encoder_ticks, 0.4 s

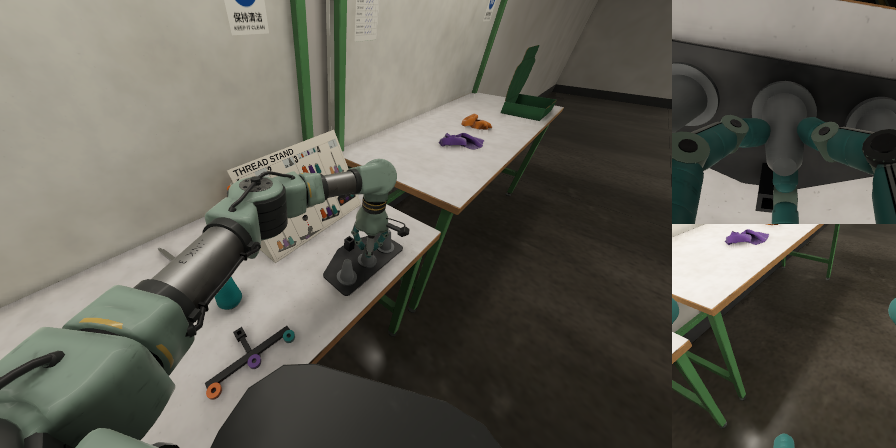R joints 52 108 -47 133 -145 40 -7, 461 -472 356, 94 -3 -34, -20 -86 -47, 142, tips 0 -82 147, 71 41 147, -71 41 147. L joints 84 8 -92 55 118 -101 86, 618 57 65, 0 0 -100, -99 -14 0, 22, tips 0 19 146, 15 -10 146, -17 -8 146. Torso joints 306. Base. Head 15 40. Camera 107 19 590, 73 20 -65, 26 -97 0
2645,3282,1517,3563,399,2508,1971,142,0,-82,147,71,41,147,-71,41,147,3007,2144,999,2675,3395,894,3031,22,0,19,146,15,-10,146,-17,-8,146,306,0,0,2048,2217,2507

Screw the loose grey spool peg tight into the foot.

2645,3281,1518,3562,398,2509,1971,142,0,-82,147,71,41,147,-71,41,147,2964,2144,1096,2675,3340,827,2372,7,0,5,140,-1,2,136,1,-1,136,305,0,0,2048,2217,2507
